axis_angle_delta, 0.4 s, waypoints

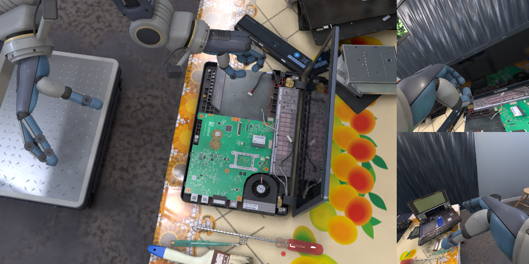R 568 -307 362, 78 -37 -50, -43 -90 0, 81, tips 13 -10 103, 18 89 104, 3 90 105, -11 90 102. L 810 -78 172, 56 -27 -79, -82 -32 -47, 5, tips 15 -26 90, 15 -51 90, 5 -36 62, -8 -34 55. Camera 790 -483 936, -8 33 -94, 99 16 -2

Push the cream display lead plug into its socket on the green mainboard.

right position: 0.0 0.0 0.0; rotation: 0.33 -0.94 -0.04 0.1
left position: 4.0 -5.1 -7.5; rotation: 0.90 0.43 -0.07 13.6; gripper: 0.8; thumb: 0.0 0.2 0.1; index: -0.1 -0.3 0.1; middle: 0.0 0.0 0.1; ring: 0.0 0.0 0.1
